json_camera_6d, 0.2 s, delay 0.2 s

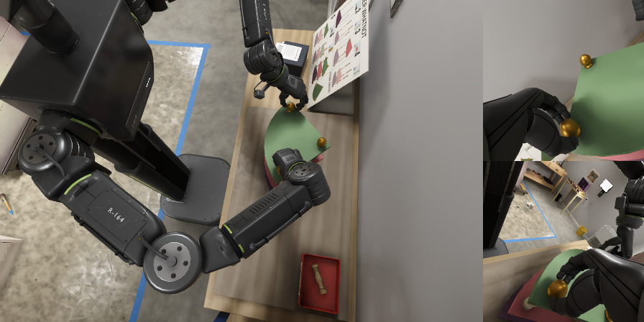R 115 23 703, 9 33 94, -30 -89 34, 27, tips 13 21 104, 20 60 105, 6 60 105, -8 34 55, -18 33 50. L 155 -173 770, 8 34 94, -98 -16 14, 26, tips 13 -20 105, 20 -59 106, 5 -59 106, -8 -34 56, -18 -33 50. Base. Camera 941, -8 -34 -94
{"right": {"position": [0.115, 0.023, 0.703], "rotation": [-0.948, 0.318, -0.017, -0.305, -0.890, 0.340], "gripper": 0.027, "thumb": [0.013, 0.021, 0.104], "index": [0.020, 0.060, 0.105], "middle": [0.006, 0.060, 0.105], "ring": [-0.008, 0.034, 0.055], "little": [-0.018, 0.033, 0.050]}, "left": {"position": [0.155, -0.173, 0.770], "rotation": [-0.197, 0.927, -0.318, -0.977, -0.160, 0.138], "gripper": 0.026, "thumb": [0.013, -0.020, 0.105], "index": [0.020, -0.059, 0.106], "middle": [0.005, -0.059, 0.106], "ring": [-0.008, -0.034, 0.056], "little": [-0.018, -0.033, 0.050]}, "base": [0.000, 0.000, 0.000]}

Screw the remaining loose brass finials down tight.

{"right": {"position": [0.114, 0.023, 0.702], "rotation": [-0.941, 0.336, -0.026, -0.324, -0.881, 0.345], "gripper": 0.019, "thumb": [0.013, 0.021, 0.105], "index": [0.020, 0.052, 0.105], "middle": [0.005, 0.053, 0.105], "ring": [-0.008, 0.034, 0.056], "little": [-0.017, 0.032, 0.050]}, "left": {"position": [0.155, -0.174, 0.768], "rotation": [-0.173, 0.931, -0.322, -0.981, -0.135, 0.137], "gripper": 0.019, "thumb": [0.013, -0.021, 0.104], "index": [0.020, -0.052, 0.106], "middle": [0.005, -0.052, 0.105], "ring": [-0.008, -0.034, 0.056], "little": [-0.017, -0.032, 0.050]}, "base": [0.000, 0.000, 0.000]}
